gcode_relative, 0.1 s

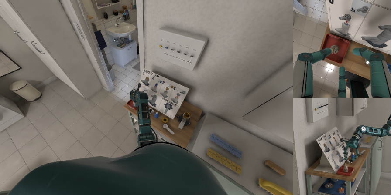R 544 300 990, 31 12 -94, -35 -91 -23, 66, tips 0 -41 152, 36 21 152, -36 21 152. Base. Camera 98 28 1712, 55 23 -80, 39 -92 0

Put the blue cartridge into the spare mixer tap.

G91 G1 X-4.6 Y-12.1 Z2.1 A0.6 B-3.4 C0.0 S66.0
